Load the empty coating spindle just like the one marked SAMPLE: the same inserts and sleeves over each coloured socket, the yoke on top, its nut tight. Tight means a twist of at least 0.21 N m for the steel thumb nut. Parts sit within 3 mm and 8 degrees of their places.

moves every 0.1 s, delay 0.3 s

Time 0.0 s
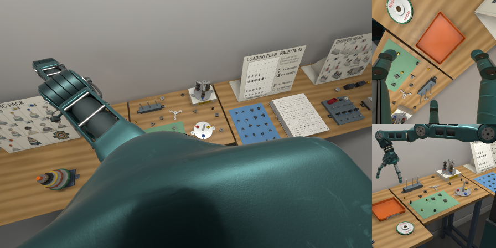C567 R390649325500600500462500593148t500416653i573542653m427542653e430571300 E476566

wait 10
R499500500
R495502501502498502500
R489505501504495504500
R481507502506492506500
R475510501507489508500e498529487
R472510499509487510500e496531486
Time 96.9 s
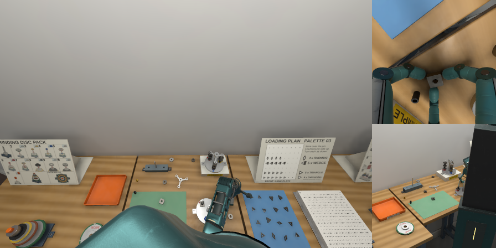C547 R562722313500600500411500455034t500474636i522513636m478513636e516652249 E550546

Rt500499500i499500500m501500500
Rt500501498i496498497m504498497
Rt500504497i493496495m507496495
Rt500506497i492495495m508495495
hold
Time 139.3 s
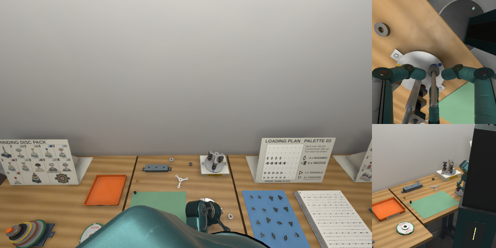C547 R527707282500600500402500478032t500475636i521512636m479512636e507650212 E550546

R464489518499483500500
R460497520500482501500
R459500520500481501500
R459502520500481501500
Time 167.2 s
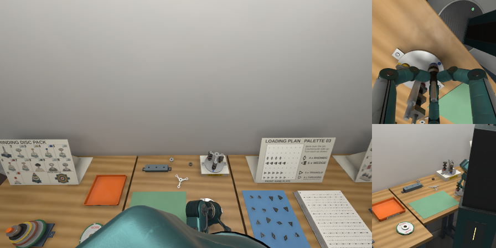C547 R527707282500600500403500477017t500482636i514508636m485509636e507650212 E550546

R491482540500491500500
R488494550499489500500
R488502552499489500500
R488506551500489500500
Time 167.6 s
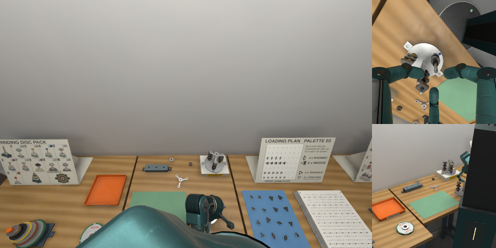C547 R526693286500600501404500474041t500471637i525514636m476514636e508652218 E550546

R488508549501489500500
R488510548501489500500
R488512549501490500500
R489514549501490501500
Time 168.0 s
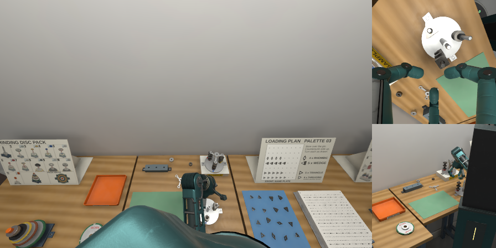C547 R522692307500600499409500459042t500471637i525514636m475514636e508653237 E550546

R489516549501489501500
R489518548501489500500
R489519546501489500500
R489521545501489500500
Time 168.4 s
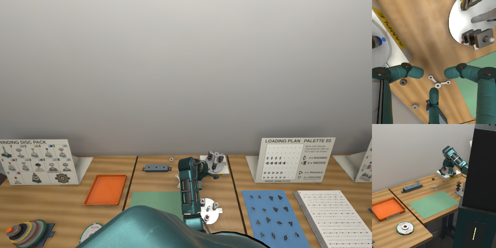C547 R517697329500600499417500445042t500471637i525514636m475514636e507651255 E550546

R490524544501490500500
R491527538502491500500
R493527529502492501500
R496523516501494501500
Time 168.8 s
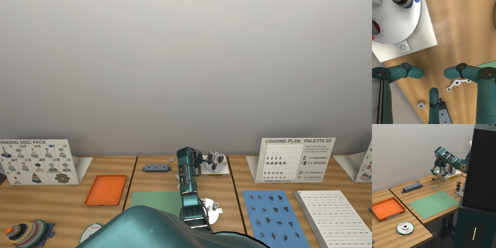C547 R513706349500600499427499432042t500471637i525514636m475514636e505645272 E550546

R499516506501496500500
R500509500
hold
hold
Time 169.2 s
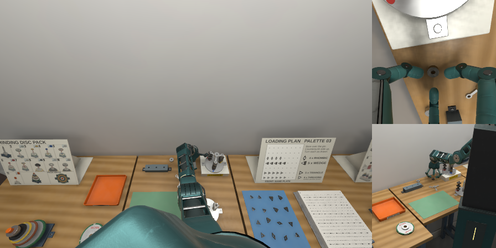C547 R510716362500600499436499423042t500471637i525514636m475514636e504636286 E550546

hold
R501508500t500504499i498499500m502499500
R501514500t500506499i496498500m504498500
R500510500t500505500
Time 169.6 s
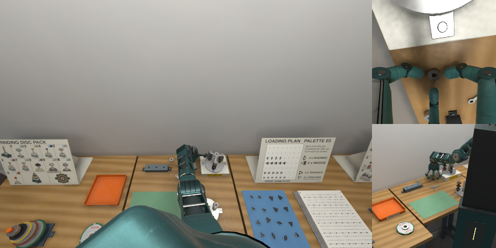C547 R510718362500600500437500422042t500471637i525514636m475514636e504635288 E550546

R500504500t500503500i496498500m504498500
Rt500502500i496498500m504498500
Rt500502500i496498500m504498500
Rt500503500i496498500m504498500
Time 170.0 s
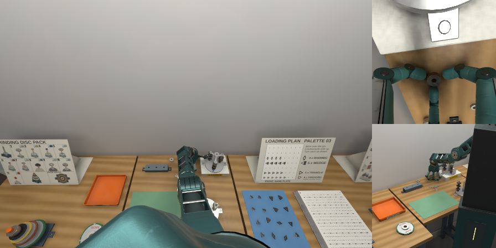C547 R510722362500600500437500422034t500476636i522513636m478513636e504633291 E550546

Rt500503500i496498500m504498500
Rt500503500i496498500m504498500
Rt500501500i501500500m499500500
Rt500501499i497498498m502499498
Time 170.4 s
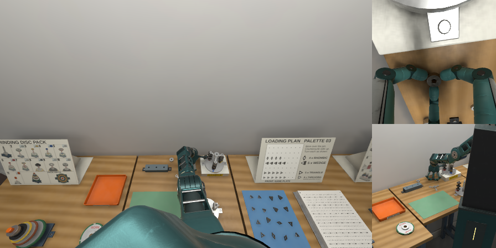C547 R510723362500600500437500422025t500479636i518510636m482510636e504632291 E550546

R500501500t500503497i494497496m505497496
Rt500504497i492495495m508495495
Ri493496496
hold
hold
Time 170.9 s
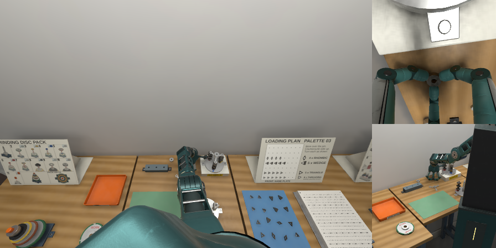C547 R510723362500600500437500423022t500480636i516509636m483510636e504632291 E550546

R500495500
R500490499500501500500
R502483494500504500500
R504477486500506500500
R506474473500508500500
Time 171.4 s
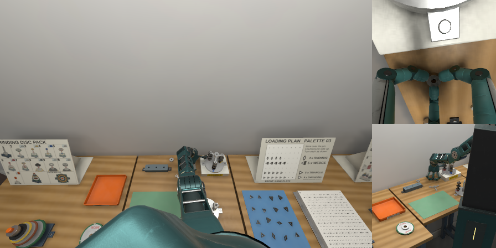C547 R510722362500600500437500423021t500481635i516509635m484509635e504633290 E550546

R508474462500510500500
R510475454499512500500
R512477451499512500500
R513479450499512500500
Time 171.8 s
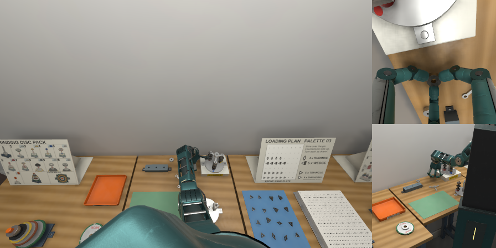C547 R512713356500600501431501428021t500481635i516509635m484509635e505641278 E550546

R513481449499513500500
R512483449499513500500
R512484448499512500500
R513485447499513500500
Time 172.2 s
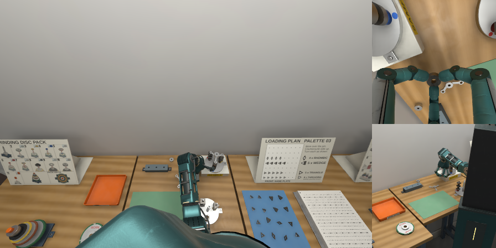C547 R516703336500600501419500441021t500481635i516509635m484509635e506650259 E550546

R513486447499513500500
R513488447499513499500
R513490448499513499500
R512492451499511500500
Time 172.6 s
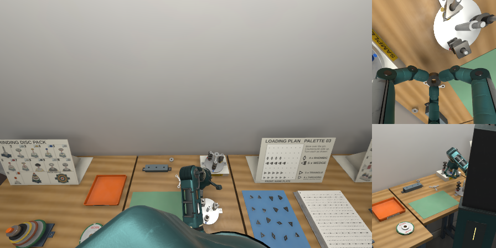C547 R520695313500600501410500457021t500481635i516509635m484509635e508653241 E550546

R511495457499510500500
R508500470499507500500
R504505483499504500500
R501505494499502500500
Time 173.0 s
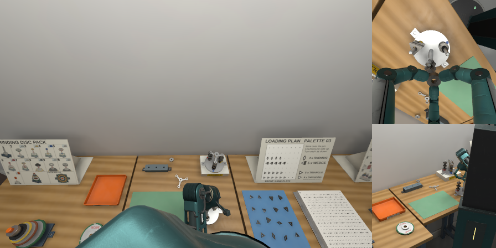C547 R525691291500600501403500474021t500481635i516509635m484509635e508653223 E550546

R500503499
hold
hold
R500507500
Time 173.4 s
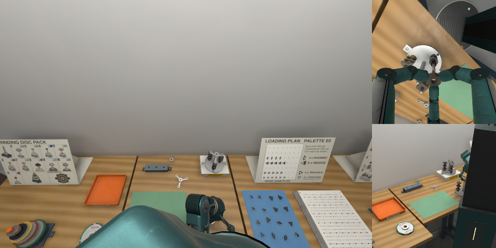C547 R526692282500600500402500481021t500481635i516509635m484509635e508651215 E550546

R500514500
R500515500
R500513500
R500515500
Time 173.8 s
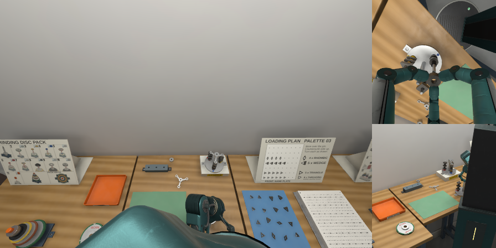C547 R526693282500600500402500481021t500481635i516509635m484509635e508651215 E550546

R500517500
R501515499
R501511499
R500506500
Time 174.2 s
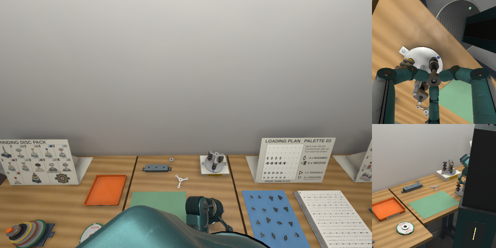C547 R526700282500600500402500481021t500481635i516509635m484509635e508651214 E550546

hold
hold
hold
R500500500t500502499i497498498m503498498
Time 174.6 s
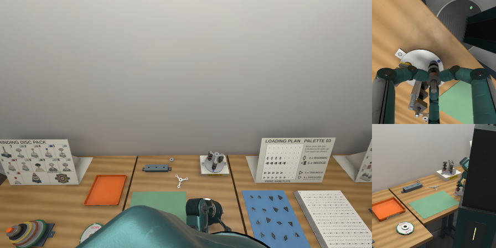C547 R527705282500600500402500481021t500481635i516509635m484509635e507650213 E550546

Rt500500501i499500500m501500500
Rt500499500i501500500m499500500
R500500500t500498500i501501500m499501500
Rt500498499i502501499m498501499
R500498500t500497500i502501500m498501500
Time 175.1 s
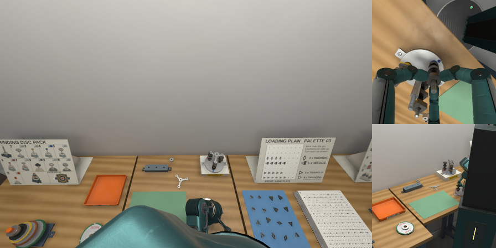C547 R527705282500600500402500481022t500480636i516509636m484510636e507650213 E550546

R500490500t500493500i507504500m493504500
R499480501t500494501
R496470506500499500500i505503501m495503501
R491466514500497500500
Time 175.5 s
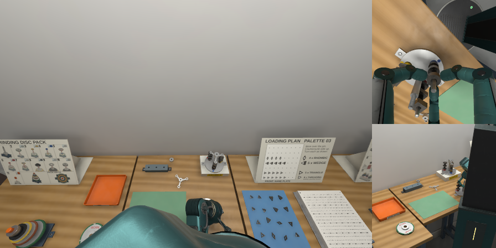C547 R527704282500600500402500481028t500477635i519511636m481511635e507650213 E550546

R482477527500495500500t500499500
R475492538499494500500
R471503543499494500500
R471509543500494500500
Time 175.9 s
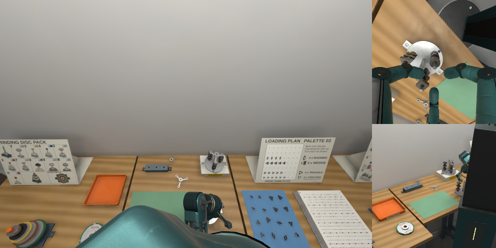C547 R524692287500600501402500479040t500472636i525514636m475514636e508652217 E550546

R472513542500494500500
R472515541500494501500
R473518540501494501500
R473521539501494501500
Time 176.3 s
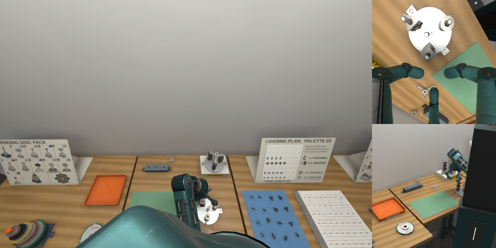C547 R512694304501600500405501470041t500471636i525514637m475514636e508653234 E550546

R474524538501494500500
R476526536501494500500
R480529530501495501500
R485529523501496501500
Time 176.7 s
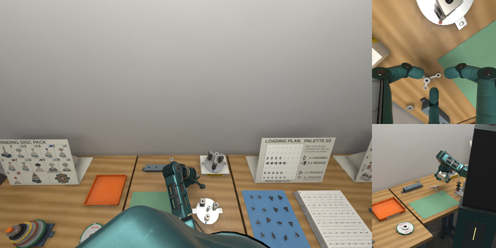C547 R501702322500600499408500461041t500471636i525514637m475514636e504652251 E550546

R492524513501497500500
R497516505501498500500
R500508500
R500503499
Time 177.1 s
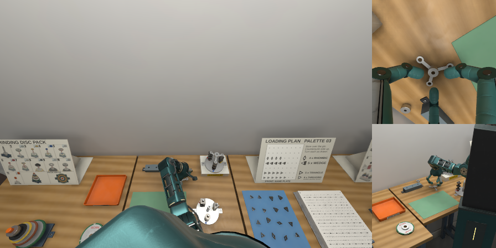C547 R494714334500600499411500455041t500471636i525514637m475514636e499648263 E550546

hold
hold
R501507500t500503500i497499500m502499500
R501513500t500505500i496497500m504498500
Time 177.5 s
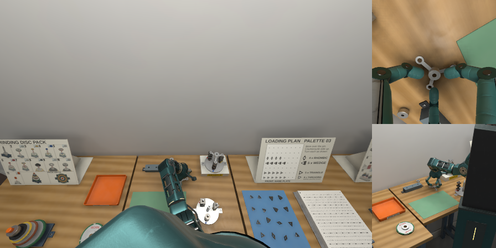C547 R493717335500600500411500454041t500471636i525514637m475514636e498647265 E550546

R500510500t500505500m504498500
R500504500i495497500m504498500
R500501500t500503500i496497500m504498500
Ri496497500m504498500
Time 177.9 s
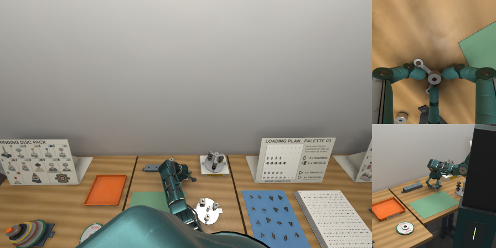C547 R493721335500600500411500454034t500475636i522513637m477513636e498647266 E550546

Rt500503500i496497500m504498500
Rt500503500i496497500m504498500
Rt500504500i496497500m504498500
Rt500504500i501500500m499500500
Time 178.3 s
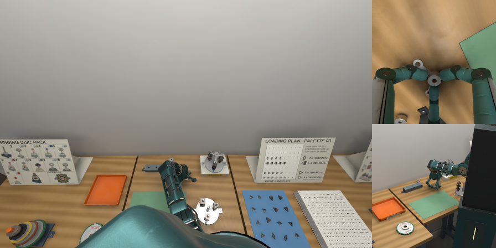C547 R493721335500600500411500454025t500478636i517510637m482510636e498647266 E550546

Rt500500499i498499498m502499498
Rt500502498i494497496m506497496
Rt500504496i491495494m509495494
Rt500505497i491495495m509495495
hold
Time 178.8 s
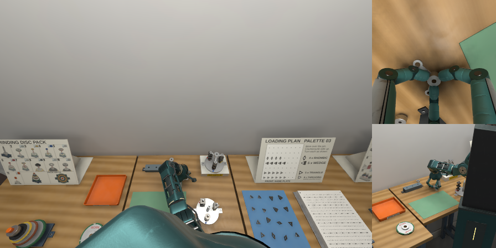C547 R493721335500600500411500454020t500481636i515509636m483510636e498647266 E550546

hold
R500496500
R500491500
R501484498500499500500i491495494
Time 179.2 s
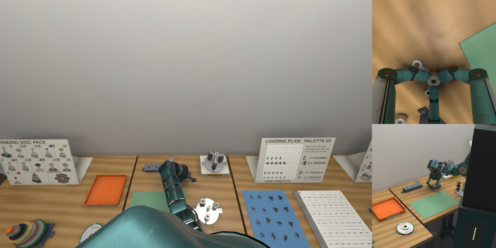C547 R493721335500600500411500454019t500482635i514508636m484509636e498647266 E550546

R504477495
R511469488
R517464481
R523465474499499500500
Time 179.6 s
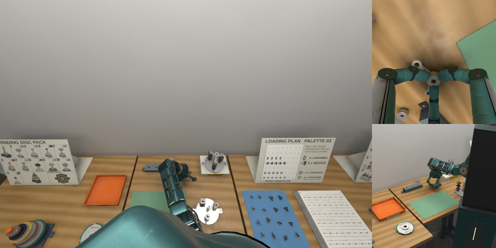C547 R494716334500600500412500453018t500482635i514508636m484509636e498647264 E550546

R527469470
R530473467500499500500
R531476466500499500500
R532480465
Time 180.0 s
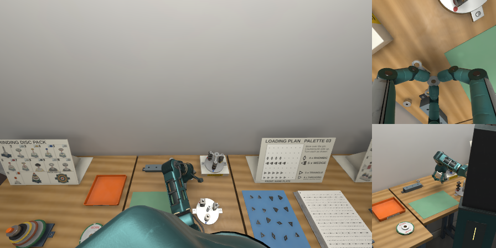C547 R501702325500600500412500452018t500482635i514508636m484509636e502651255 E550546

R532482464
R533485463499499500500
R532488463
R529492467
